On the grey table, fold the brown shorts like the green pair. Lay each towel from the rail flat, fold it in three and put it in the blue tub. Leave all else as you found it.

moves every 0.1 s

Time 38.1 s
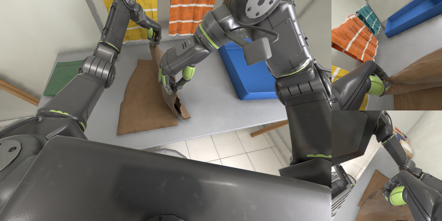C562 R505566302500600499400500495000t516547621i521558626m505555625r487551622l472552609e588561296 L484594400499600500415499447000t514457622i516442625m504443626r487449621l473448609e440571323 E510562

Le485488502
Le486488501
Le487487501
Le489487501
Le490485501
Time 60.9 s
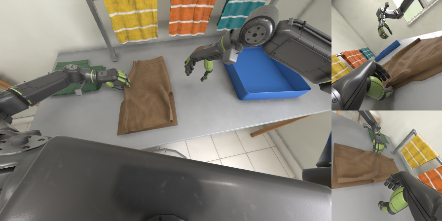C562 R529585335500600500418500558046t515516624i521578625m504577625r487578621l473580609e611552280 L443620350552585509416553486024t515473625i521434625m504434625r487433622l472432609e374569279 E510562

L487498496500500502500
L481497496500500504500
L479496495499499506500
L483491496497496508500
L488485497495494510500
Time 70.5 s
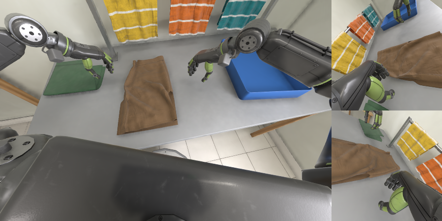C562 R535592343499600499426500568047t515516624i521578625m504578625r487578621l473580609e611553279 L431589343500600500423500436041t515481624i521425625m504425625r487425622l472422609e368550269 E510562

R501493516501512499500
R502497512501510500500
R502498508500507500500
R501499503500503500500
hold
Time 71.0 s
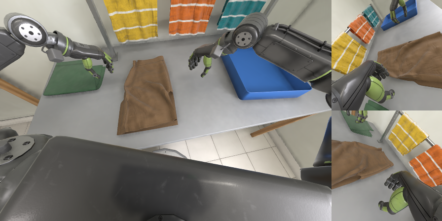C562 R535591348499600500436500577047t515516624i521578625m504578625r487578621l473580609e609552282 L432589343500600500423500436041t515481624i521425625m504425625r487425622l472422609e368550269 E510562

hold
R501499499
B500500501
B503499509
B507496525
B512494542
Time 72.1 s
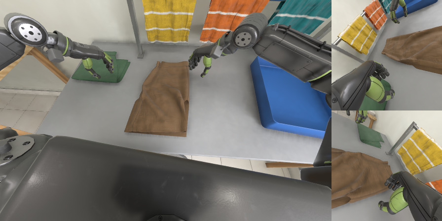C562 R535592348499600500436500577047t515516624i521578625m504578625r487578621l473580609e609552279 L431589343500600500423500436041t515481624i521425625m504425625r487425622l472422609e368550271 E510562

B512494544
B508496528
B503499512
hold
hold
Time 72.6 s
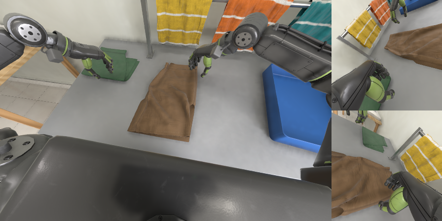C562 R535591348500600500436500577047t515516624i521578625m504578625r487578621l473580609e609552282 L431589343500600500423500436041t515481624i521425625m504425625r487425622l472422609e368550269 E510562

hold
hold
R503500502500501500500t500497500i500502500m500503500r500503500l500503500 L508499504500499500500t500505500i500495500m500495500r500494500l500495500
R505499505500502500500 L515499509
R507499508500504501500 L522499514500498500500
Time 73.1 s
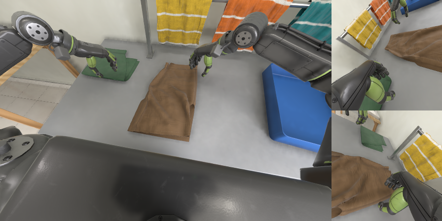C562 R536591350499600500438500578051t515514624i521580625m504580625r487580621l472583610e609552282 L436589346501600500424500435050t515485625i521421625m504421625r487420622l472418609e369552273 E510562

R509500510500505501500 L529500518500497500500t500502500i500498500
R510502512500505501500 L534501521500497499500
R509502514501505501500 L537501523500496499500
R509503515501506501500 L537502524500496499500
R508504515500506501500 L537502523500497499500
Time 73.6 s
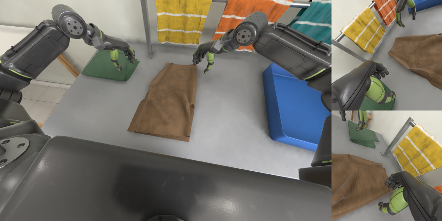C562 R541593358497600500446499584052t515513624i521580625m504580625r487581621l472583610e608553283 L455591359503600499428501430052t515487625i521420625m504420625r487419622l472418609e380563293 E510562

R507505515500506501500 L537503522500496500500
R506505515501506501500 L536504522501496500500
R506506515501506500500 L535505522501496499500
R505507516500506500500 L535505521501496499500
R504507516500506501500 L535506521500497499500
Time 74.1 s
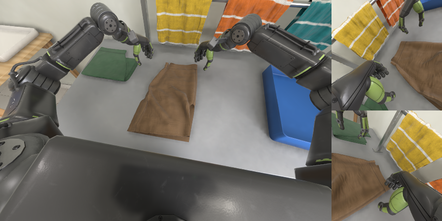C562 R544597367496600500456498590052t515513624i521580625m504580625r487581621l472583610e604555286 L475594371504600499434501425052t515487625i521420625m504420625r487419622l472418609e397569308 E510562

R504507516500506501500 L535506521500497499500e532502521
R504507516500506501500 L534506520500496499500
R504508516500507501500 L534507520500496499500
R502510516500506501500 L533511520500496500500
R501512517499506501500e485503511 L533514519499497500500
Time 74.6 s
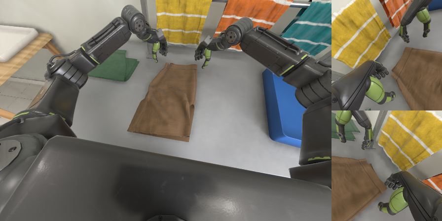C562 R545603376494600500467498594052t515513624i521580625m504580625r487581621l472583610e599558290 L493599383505600497439500421052t515487625i521420625m504420625r487419622l472418609e416570319 E510562

R499513518498506501500e482503512 L533517519499497499500
R498514518498506500500e480504512 L531520519499496500500
R497516516499506500500 L528522516499497500500
R497514514499505501500 L524520514499497500500
R497510511499504501500 L519516510
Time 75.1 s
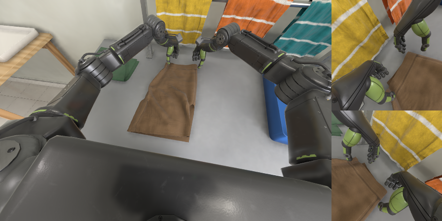C562 R544611386492600496477502597052t515513624i521580625m504580625r487581621l472583610e589560295 L509611392505600494444498417052t515487625i521420625m504420625r487419622l472418609e437572323 E510562

R498507507 L513510507500499499500
R499503503500501499500 L506505503500499499500
hold
hold
hold
hold
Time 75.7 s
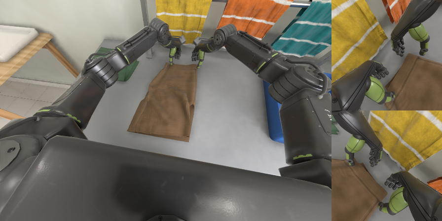C562 R544613387492600496479502598052t515513624i521580625m504580625r487581621l472583610e586561297 L512613394506600494444498417052t515487625i521420625m504420625r487419622l472418609e442572323 E510562

R500499499
hold
R499499499
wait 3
R499500499 L500500499
R499502499 L500502499
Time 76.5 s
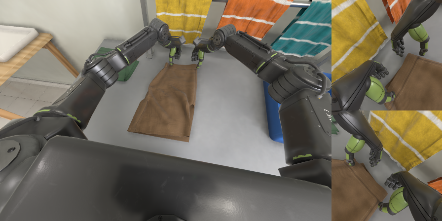C562 R544613388492600496479502598052t515513624i521580625m504580625r487581621l472583610e586561297 L512613394506600494444498417052t515487625i521420625m504420625r487419622l472418609e442572323 E510562

R499503500 L500503499499500501500
R499504501 L501504500
R499504500499500500500 L501504500
R499504500 L500504499
R498504500 L500504499
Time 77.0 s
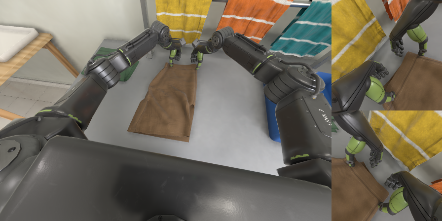C562 R543616388492600495479503598052t515513624i521580625m504580625r487581621l472583610e584562298 L512616394505600493444497417052t515487625i521420625m504420625r487419622l472418609e443573323 E510562

R499504500 L500504499
R500504500 L500504499500500501500
R499504500 L500504500
R499504500499500500500 L500504500
R499504501 L500504499499500500500
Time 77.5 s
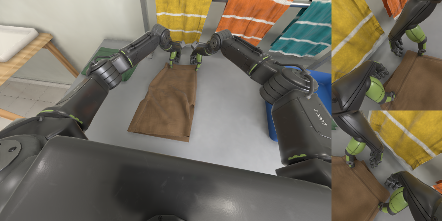C562 R543619389492600494479504598052t515513624i521580625m504580625r487581621l472583610e582564298 L512619394504600492444496417052t515487625i521420625m504420625r487419622l472418609e444574322 E510562

R499504501500500499500 L501504499
R499504500 L501503499
R499504500 L500503499
R499503500499500500500 L500503500500500501500
hold
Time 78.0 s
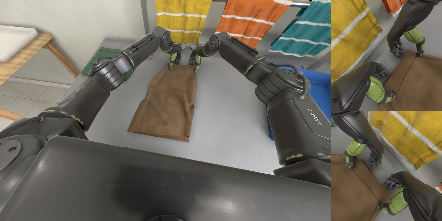C562 R543622390493600493479505598052t515513624i521580625m504580625r487581621l472583610e579565299 L513622395503600491444494417052t515487625i521420625m504420625r487419622l472418609e446574322 E510562

R500500499
L499499498
Rt500501500
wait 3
R500500499 L500500499
R499501498t499501500 L500501499
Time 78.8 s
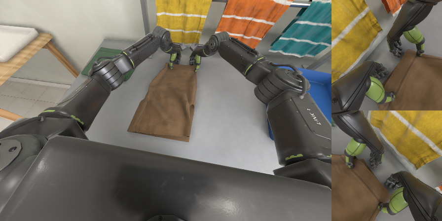C562 R543622390493600493479506598052t515513624i521580625m504580625r487581621l472583610e579565299 L513622395503600491444494417052t515487625i521420625m504420625r487419622l472418609e446574322 E510562

R499501498 L500502499
R500502499 L500503498
R500503499 Lm500499500
hold
Rm501500501 L500503499
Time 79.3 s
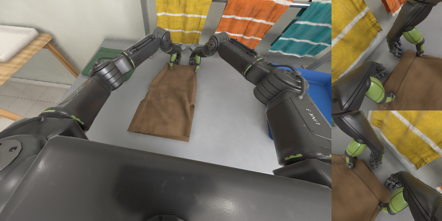C562 R543622390493600493479505598052t515513624i521580625m504580625r487581621l472583610e579565300 L513622395503600492444495417052t515487624i521420625m504420625r487419622l472418609e447575322 E510562

hold
Lm500499501
Rm500501501
Rt499502500i500499500m500499501r500499500 L499503498t501498499i500501500m500499501r500502500l501501500
R500503498t500504500m500499500r500494500l500494500 Lt500496500i500502500m500500501r500506500l501506500
Rt500510499i499495500m500498500 Lt501489499i500505500m500502500
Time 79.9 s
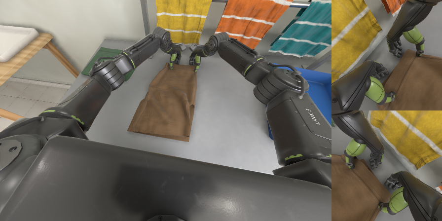C562 R543622391493600494479505598050t515514624i521579625m504580625r487579622l472582610e579565300 L513622395503600492444495417051t515486624i521421625m504420625r487421622l473420609e447575323 E510562

R500504498t501517497i499492499m500496499r500495500l500494500 Lt501483498i500509499m500504500r500504500l500504500
Rt501517497i500492499m500495499r500497500 Lt501482497i500509499m500506499r500503500l500502500
Rt501514497i500493499m500494499r500496500l500496500 Lt502477495i499512498m500509499r500504500l500503500
Rt500502500i500498500m500496500r500496500l500496500 L500504499t501487497i499508499r500505500l500505500
Rt500504500i500496500m500495501r500495500l500495500 Lt500493499m500505500r500506500l500506500
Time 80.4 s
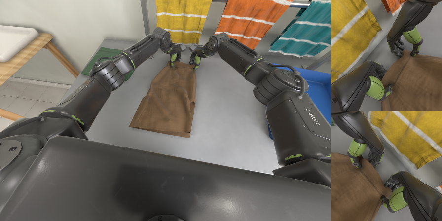C562 R543623390493600493479505598026t516530622i521570624m504573624r487572622l472574610e579566300 L513623395503600492444495417018t517464621i520434624m504429624r487428622l473426609e447575322 E510562

R500503498t500501501i500497500m500497501 Lt499501501m500503501r500506500l500506500
Rt499500501i500498500r500497500l500497500 Lt499503502i500500501r500505500l500505500
Rt499498501m500498500r500497500l500497500 Lt499505502r500504499l500504500
Rr500498500l500498500 L499504498t499505502i501499501r500502499l500501500
Rt499495502i500501501m500500501r500501500l500501500 Lt499508502i501498501m500499501r500498500l500497500
Rt499493502i500502501r500504500l500504500 Lt499510502i501496501m500498501r500495500l500494500
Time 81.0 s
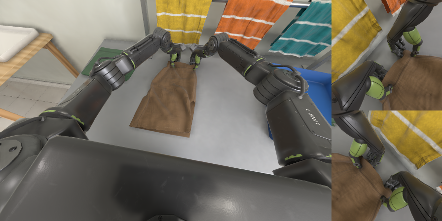C562 R543623390493600493479505598024t516530623i521569625m504570625r487567622l472569610e579566300 L513623395504600492444495417019t516467623i521433625m504432625r487434621l473433609e447575322 E510562

R500504498t499492502i500502501r500505500l500505500 Lt499510502i500496501r500494500l500494500
Rt499492501i500502500r500503500 Lt499510502i500496500m500497501
Rt499492501m500501500 Lt499510501
R500504498t499492501m500502500 Lt498510501i500498499
Rt499495501m499500500r500499500l500499500 L499504498t499506501i500501500m501500500r501501500l500501500
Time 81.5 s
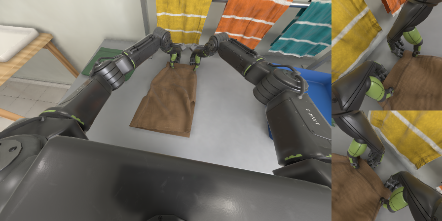C562 R543622391493600493479505598030t516525624i521571625m504570625r487571622l472574610e579565300 L513622395503600492444495417031t515476624i521429625m504430625r487428622l473427609e447575323 E510562

Rt499501500i500499500r500494500l500494500 Lt500498500i500502500r501507500l500506500
Rt500510498i500495499m500497500 Lt501489498i500506499m500503499
Rt501518495i500491498m501495499 Lt501481496i500510498m500505499r500505500
Rt501519495i500491498 Lt501480495i499509498
R500503499t502523492i500488497m500493498r500499500l500498500 Lt502477492i499512497m500507498r500502500l500502500
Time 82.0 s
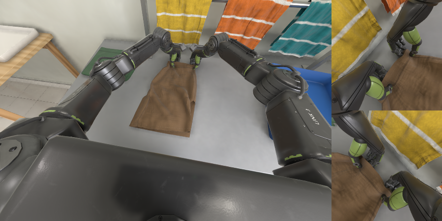C562 R543623390493600493479505598013t516537621i521564624m504566624r487566622l472568610e579566300 L513623395503600491444495417013t516464622i521437624m504434624r488435622l472432609e447575323 E510562

Rt501516495r500498500l500498500 Lt501484494r500503500l500503500
R500502499t501515494i499489497m500494499r500497500l500497500 L499503498t501487495i500508498m500506499r500504500l500504500
R500503498t501512495m500494499r500496500l501496500 Lt501488496m500506499l500504500
Rt500509496i499491498m500495499r500496500l501496500 L499504498t500491497i500507498r500503500
Rt500505499i500494499m500496500r500496500l500497500 Lt500494498i500506499m500505499r500503500l500502500
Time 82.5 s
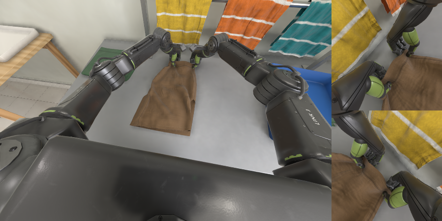C562 R543623390493600493479505598002t517544620i520561624m504562624r487561622l473563610e579566300 L513623395504600492444495417006t517458621i521439624m504437625r488438622l472438609e447575322 E510562

Rt500506498i500493498m500496499l500498500 Lt500492497i500507498r500503500l500502500
R500504499i500493498r500497500l500498500 Lm501505499
Rt501514494i500489496m500494498l500498500 Lt501481491i499513495m501508497r500502500
Ri500488496 Lt502478490i499514495m501509497l500501500
Rt502521489i499485494m501492497 L499505498499500500500t502476488i499516494m500510496
Rt502523488i499483494m501491497l500499500 Lt502476487m500510496r500502499
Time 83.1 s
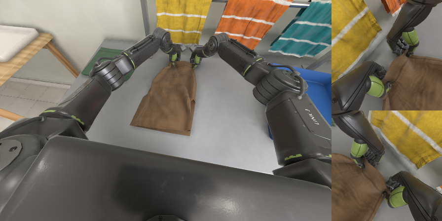C562 R543623391493600493479505598001t517544620i521560624m504560624r487558622l472560610e578566300 L513623395504600492444495417004t517457621i521440624m504438625r488441622l472440609e447575323 E510562

Rr500499500 Lt502475487i499517493m500510496l500501500
Rt502523488r500498500 Li499518493m501510496r500502500
R500504498t502524487i498482493m500490496r500497500l500498500 L498504499r500502500l500501500
Lm501511496l500501500
Rt502525487i499481493 Lt502475487i499519493r500502500l500501500
hold
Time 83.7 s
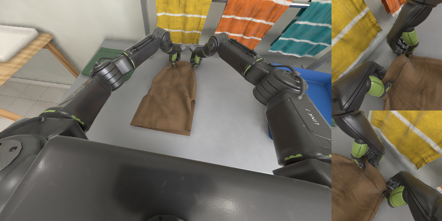C562 R543623391493600494479505598000t517545621i520560625m503559625r487555622l472557610e579566300 L513623395504600492444495417003t517457621i521440625m504439625r487443622l472442609e447575323 E510562

Rt503525486i500480492m501490496r501499500l500499500 Lt502474486r500502500l500501500
Rt503526486m501489496r501498500l500498500 Lm501511496r500502499l500501500
hold
Ri500479492 Li499520492
L499505498t502473486m501511495r500502500l501501500
R500502498m501489495r500499499 L499503498
R500498497501500499500t502527485r500498499l500499500 L498499498500500500500m500511495
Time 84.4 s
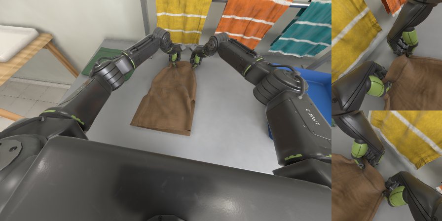C562 R543622391493600493479505598000t518545621i524558625m504558625r488554622l472555610e579566300 L513622395504600492444495417002t519457622i523440625m504440625r487445622l473443609e447575323 E510562

R501492496502500500500 L498492497502500500500t501472485m500512495l500501500
R501484496503500500500i495480491m501489495 L498485497503501499500i497521492
R500478495504499500500 L498479497504501498500r500502500l500501500
R500476493505499499500i497479491l501499500 L498475496504501498500m501511495l500501500
R500475492505500500500t505524486 L498475495504501499500t500471484i495522491l500501500
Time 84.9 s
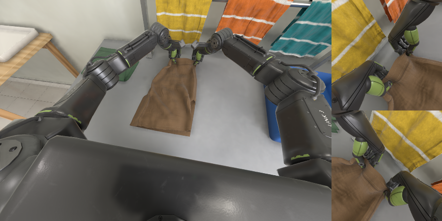C562 R543614388494600500478499597000t516548620i519560626m504558626r488552621l472554610e586563297 L512614394506600497443501418000t520457622i525440626m504443625r487447622l473445609e441574322 E510562

R499475492504500500500m501488494 L499476494503500500500l500501500
R498476491503500499500r500499500 L499476493503500499500r500501499l500501500
R498476490502500499500 L499476491503500499500
R497477489503500500500e510488496 L498476489503500499500l500501500
R497477487503500500500 L498476487503500500500m501510496r500501500
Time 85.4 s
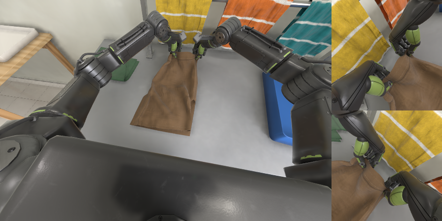C562 R542602384495600507478492597000t517549620i526558626m504558626r488551621l473553610e593557294 L512602390507600503443507418000t521457622i526441626m504444625r487448621l472446609e435572322 E510562

R498478486503500499500 L497478486503500500500
R498480487 L498480486502500499500t500470483
R498484489502500500500 L498484488502500499500m500510495
R498488491 L498488490
R499493494 L498492494501501500500
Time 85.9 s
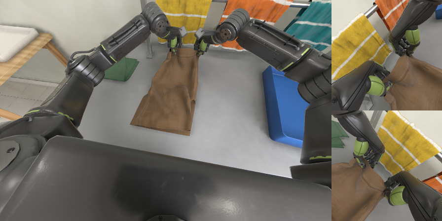C562 R541592378496599511478488597000t517549620i526558626m504558626r488551621l473553610e598553291 L510593384508599508443511418000t521457622i526441626m503444625r487448622l472447609e430570322 E510562

R499496497
L500498499500500500500t499469483r500501500
hold
Li493522490l500501500
R500498498 L500498497i493523490m501510495
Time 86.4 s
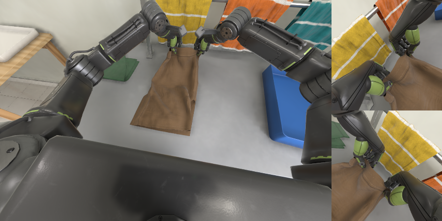C562 R541592378495599511478488597000t517549620i526558626m504558626r488551621l473553610e598553291 L510592383508599508443512419000t520456622i523439626m503445625r487449622l472447609e429570322 E510562

R499496495501500500500 L499496495501500500500e497496501
R499493492502500499500 L498493493i499525490
R498491489502500499500 L498490489502500500500t499470483r500501500
R498489487502500500500 L498488486503500499500l500501500
R497487485503500500500 L497488485503500499500t499469483i488520492m502508496r500501500
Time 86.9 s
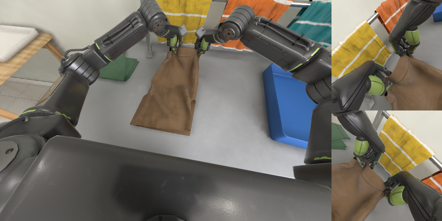C562 R540588373496599514478486596000t517549620i526558626m504558626r488551621l473553610e601552289 L510588379509599512443515419000t521456622i531443626m503448624r487450622l472448609e426568322 E510562

R497486484503500499500 L497487484502500500500
R497486484503500499500 L497486484502500500500i491522490
R497487484503500500500 L496486485503500500500i496527488
R498488485502500500500 L496488486503500500500r500501500
R498489487502500499500e505494496 L497489487502500500500
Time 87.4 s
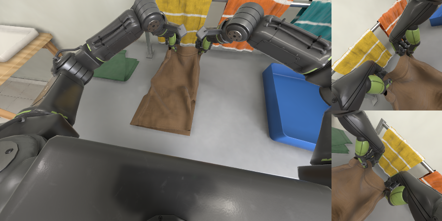C562 R538581365497598519477480595000t517549620i526558626m504558626r488551621l473553610e605550286 L508581371509598517443519420000t523451621i521436628m505451623r487450622l472449609e422567321 E510562

R499491491e502493498 L498491490502500499500
R499494494 L499494494
R499498496500500500500 L499498497
hold
hold
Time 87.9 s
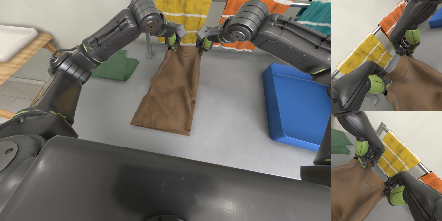C562 R538579363498598521477479595000t517549620i526558626m504558626r488551621l473553610e606548284 L507579369510598518444521420000t523451621i521436628m505451623r487451622l472449609e420567321 E510562

L500498499
B498500500
B491500500
B479500500
B466500500
B455500500
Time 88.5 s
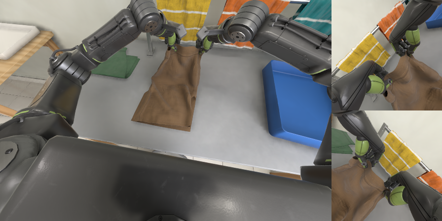C563 R537579362497598520477480595000t517549620i526558626m504558626r488551621l473553610e606548282 L507579368510598518444521420000t523451621i521436628m505451623r487451622l472449609e420567319 E510562

B447500500
B441500500
B439501500
B440501499
B443500499
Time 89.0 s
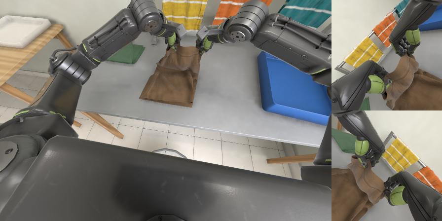C562 R538579363498598521477479595000t517549620i526558626m504558626r488551621l473553610e606548285 L507579369510598519444521420000t523451621i521436628m505451623r487451622l472449609e421567321 E510562

B448500500
B456500500
B467500500
B480500500
B492500500
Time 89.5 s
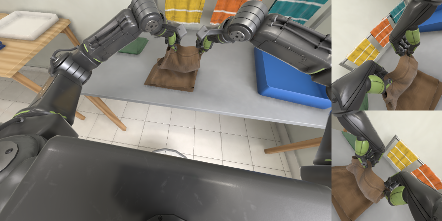C562 R538579364498598521477479595000t517549620i526558626m504558626r488551621l473553610e606548287 L508578370510598519444521420000t523451621i521436628m505451623r487451622l472449609e421567323 E510562

hold
hold
hold
hold
hold
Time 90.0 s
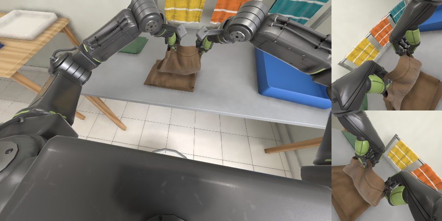C562 R538579363497598521477479595000t517549620i526558626m504558626r488551621l473553610e606548284 L507579369510598518444521420000t523451621i521436628m505451623r487451622l472449609e420567321 E510562

hold
hold
hold
R499501495501500500500 L499501495501500500500
R498504490503500500500 L498504490503500500500
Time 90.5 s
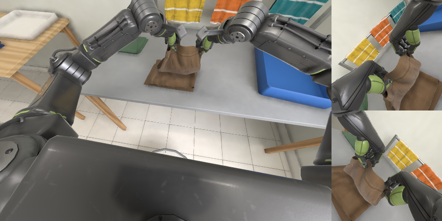C562 R537579362498598522477479595000t517549620i526558626m504558626r488551621l473553610e606548284 L507579368510598519444522420000t523451621i521436628m505451623r487451622l472449609e420567321 E510562

R498507486504500499500 L497507486504500499500
R497510484505500499500 L496510484504500499500
R496514483505500499500 L496514483505500499500
R497516482506500499500 L496516481506500499500
R497516482506500499500 L496517481506500499500
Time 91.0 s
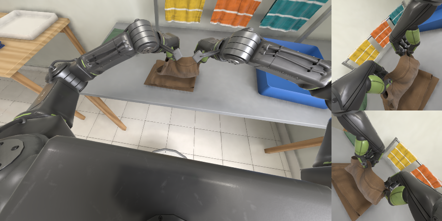C562 R536586355499595531477470592000t517550620i526558626m504558626r488551621l473553610e610554281 L506586360512595528444530423000t523451621i521436628m505451623r487451622l472449609e414574317 E510562

R497516482506499499500 L497516482506500499500
R497517484506500499500 L497517484506500499500
R497518485506500499500 L497518485506500499500
R498519486506500499500 L497519486507500499500
R498519487507500499500e502516493 L497519487507500499500
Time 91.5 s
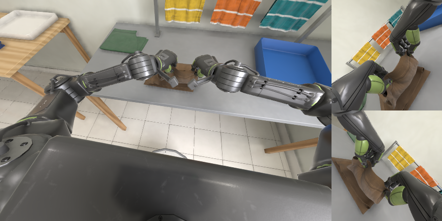C562 R534596347501591542475460588000t517550620i526558626m504558626r488551621l473553610e612563277 L504596353515591540445541427000t523451621i521436628m505451623r487451622l472449609e409583310 E510562

R498519488507500499500e502516493 L497520488506500499500
R498521488506500499500e500519493 L498521488506500499500
R498522489506500499500e499521492 L498521489507500499500
R498521490507500499500e499520492 L498521490507500499500
R499520491506500499500 L498520491506500499500t497475485
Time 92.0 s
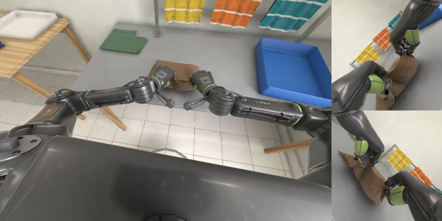C562 R533608342503585553474449582000t517550620i526558626m504558626r488551621l473553610e611574273 L503608347517585551446551433000t523451621i521436628m505451623r487451622l472449609e405592302 E510562

R499519492505500499500 L499519492505500499500
R499515495504500499500 L499515495504500499500e497508491
R499510497503500500500 L499511497503500500500e498504494
R499505498502500500500 Le499502497
hold
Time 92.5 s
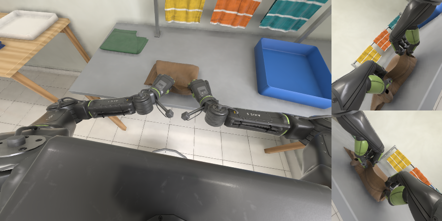C562 R533615340504581559473444579000t516550620i526558626m504558626r488551621l473553610e611580270 L503615345518581556446556437000t523451621i521436628m505451623r487451622l472449609e404596298 E510562

R500499499
L500499499
hold
hold
L499500499
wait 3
R500499498 L500499499501500499500
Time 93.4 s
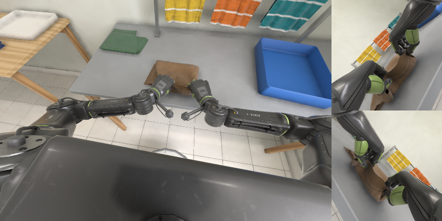C562 R533615340504581559473444579000t516550620i526558626m504558626r488551621l473553610e611580270 L503615345518581556446555436000t523451621i521436628m505451623r487451622l472449609e404596298 E510562

R500499497502500500500 L499499497502500499500
R500500495503500500500 L498500495503500499500
R500500493504500500500 L498500494503500499500
R500500493504499500500 L498500494503500499500
R500500494504499500500 L498500494504501498500
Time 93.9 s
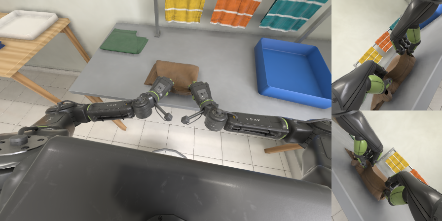C562 R533615337503578563473440575000t517550620i526558626m504558626r488551621l473553610e611582268 L502616343519578559447559439000t523450621i521436628m505451623r487451622l472449609e403598295 E510562

R500501494504500500500 L498500494504501498500
R500501493504500500500 L498501494504500499500
R500501493504499500500 L498501494504500499500
R500501493504499500500 L498501493504500499500i498530488
R500501493504500500500 L498501494504501499500
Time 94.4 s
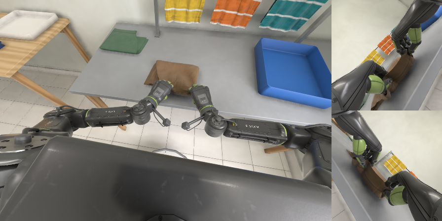C562 R532616335503573569472435570000t517550620i526558626m504558626r488551621l473553610e612585265 L501616340522573565448565445000t524450621i522436628m505451623r487451622l472449609e401600291 E510562

R500501493503500501500 L498501494503501499500
R499501494503499501500 L498501494503500498500
R499501494504499500500 L498502493503500498500
R500502493504499500500 L498502494503501499500
R500502493503500500500e500501498 L498502494503501499500
